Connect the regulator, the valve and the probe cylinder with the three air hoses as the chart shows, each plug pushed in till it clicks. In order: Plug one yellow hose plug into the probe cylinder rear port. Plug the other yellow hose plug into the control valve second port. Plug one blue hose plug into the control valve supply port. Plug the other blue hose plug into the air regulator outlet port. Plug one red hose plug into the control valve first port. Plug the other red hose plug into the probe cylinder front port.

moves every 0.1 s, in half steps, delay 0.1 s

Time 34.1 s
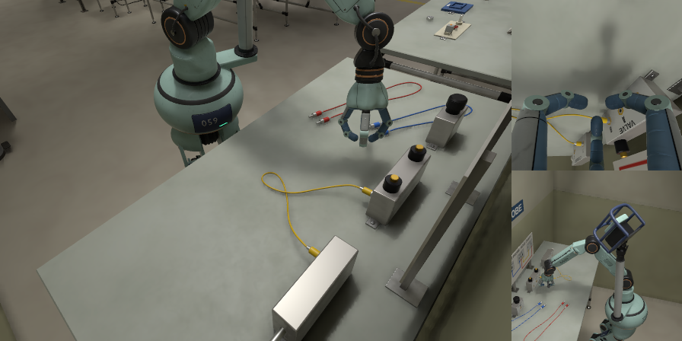C544 R566622399497595469558476422029t500477632i519511633m480511633e504514451

R543504561508568501500
R543506561509568499500
R542508560509566499500
R542510558509566499500
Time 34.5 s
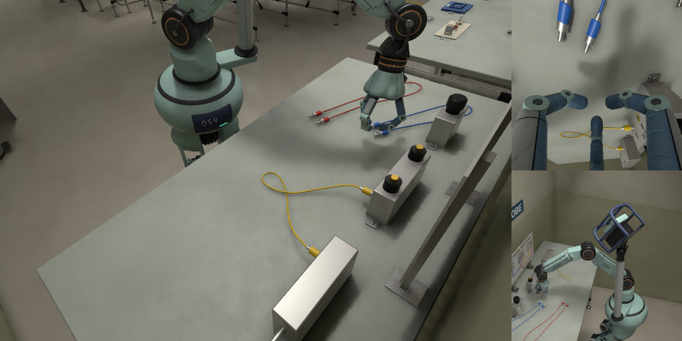C544 R575623413483597480512482402029t500477632i519511633m480511633e514522454

R544512559508568496500
R544516559506566496500
R543518557507562494500
R540522553507558494500
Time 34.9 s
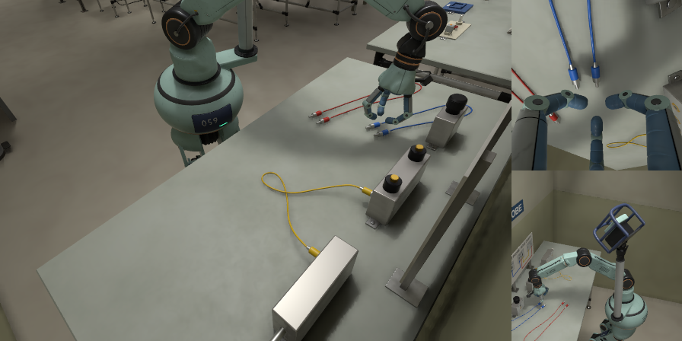C544 R584626425479598493469487406029t500477632i519511633m480511633e521529456

R534528547504546495500
R525530535503530497500
R516526521501516498500
R507520509
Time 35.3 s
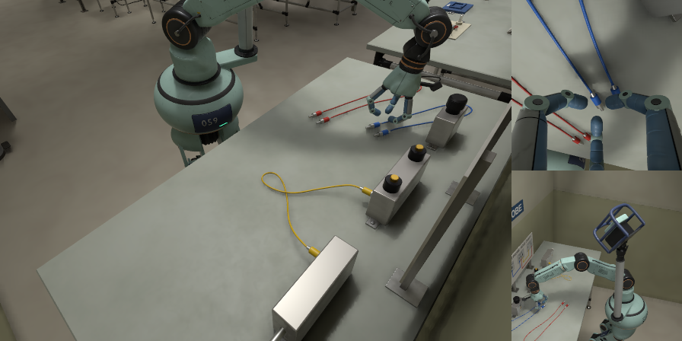C544 R591633434481598502441490420029t500477632i519511633m480511633e526537457

R503510503501500498500
hold
hold
R497504501500504500500
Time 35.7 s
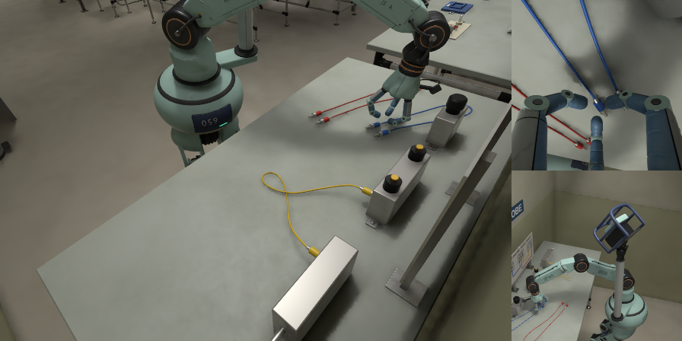C544 R591634435482598502440491420029t500477632i519511633m480511633e526538458

R495508502498508499500
R494512504498514499500
R492512505497516501500
R492514505497514501500
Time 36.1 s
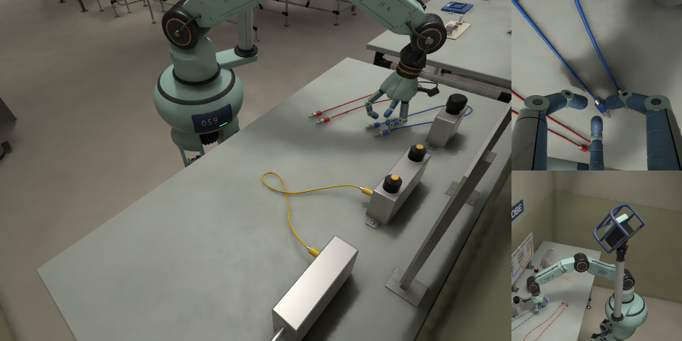C544 R590636436482598502433490426029t500477632i519511633m480511633e526537457

R494514504498510499500
R497516503498506499500
R500518500
R500518500
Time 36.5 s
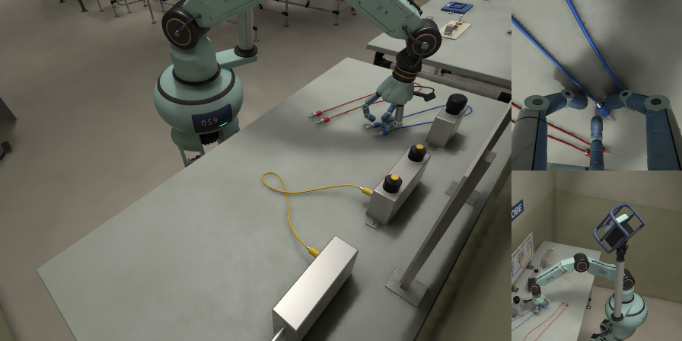C544 R589640436482598502430489430029t500477632i519511633m480511633e526538458

R500514500i501501500
hold
hold
Rt500504501i496498500m504498500
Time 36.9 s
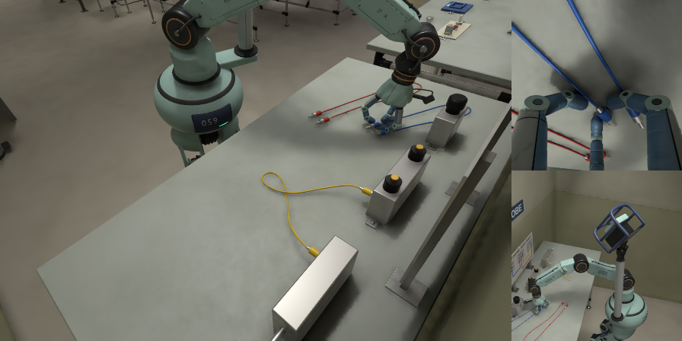C544 R589641436483598502430489430029t500478631i520511632m480511633e527538457

R498506499
Rm504498500
Rt500502501i496498500m504497500
Rt500502502i496498501m504497500
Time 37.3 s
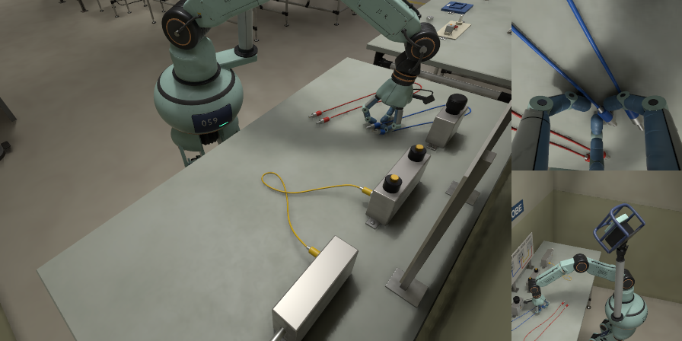C544 R589641436483598502430489430021t500482631i516510632m484509633e527538457

Rt500502501m504497500
Rt500503501i501500500m502499500
Rt500503501i501500500m500501500
Rt500503501
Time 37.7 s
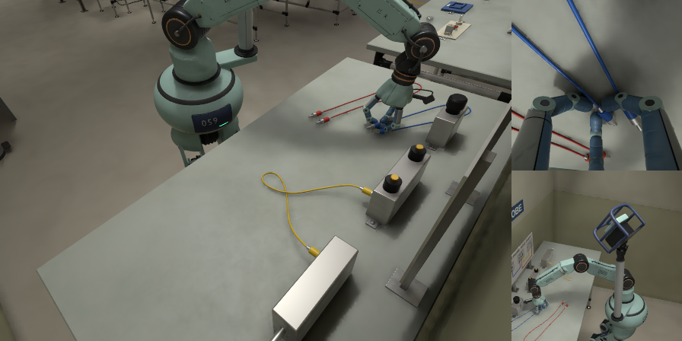C544 R589641436483598502430489430014t500487632i514508632m486507633e527538457

Rt500503501
Rt500504501
hold
Rt500504501
